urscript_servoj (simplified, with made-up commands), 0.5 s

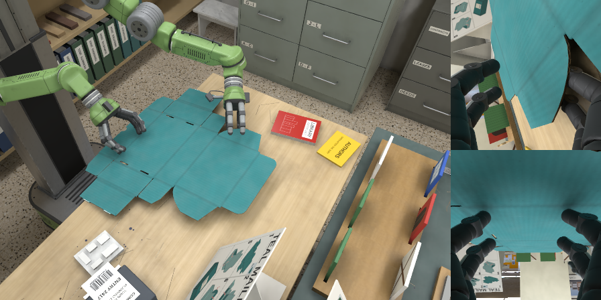R joints -41 -47 56 88 -14 -73 -21, 455 -37 31, 75 -1 -66, 1 100 0, 79, tips 18 -47 147, 18 48 146, -18 47 147, -18 -47 147. L joints 13 37 9 36 89 -81 -66, 738 135 60, 50 -75 -43, -24 36 -90, 58, tips 18 37 147, 18 -37 146, -18 -38 147, -18 37 147. Torso joints 745. Base. Camera 1109 -557 934, -32 55 -77, 85 52 1
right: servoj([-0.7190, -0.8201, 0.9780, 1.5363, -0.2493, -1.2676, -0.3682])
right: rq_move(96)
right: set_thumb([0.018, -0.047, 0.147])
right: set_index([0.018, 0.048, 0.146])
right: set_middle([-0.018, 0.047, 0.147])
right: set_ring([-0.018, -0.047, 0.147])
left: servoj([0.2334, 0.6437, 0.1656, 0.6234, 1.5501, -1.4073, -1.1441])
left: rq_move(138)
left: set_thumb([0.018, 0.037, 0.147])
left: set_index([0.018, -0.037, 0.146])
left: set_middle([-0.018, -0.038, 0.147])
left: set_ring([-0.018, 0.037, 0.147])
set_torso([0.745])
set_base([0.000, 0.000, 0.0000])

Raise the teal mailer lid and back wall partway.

right: servoj([-0.5856, -0.6177, 0.9060, 1.3697, -0.3059, -1.0740, -0.5002])
right: rq_move(98)
left: servoj([0.2399, 0.6526, 0.1495, 0.6100, 1.5577, -1.4045, -1.1685])
left: rq_move(246)
left: set_thumb([0.018, 0.013, 0.140])
left: set_index([0.018, -0.003, 0.135])
left: set_middle([-0.018, -0.003, 0.136])
left: set_ring([-0.018, 0.003, 0.136])
set_base([0.000, 0.000, 0.0001])
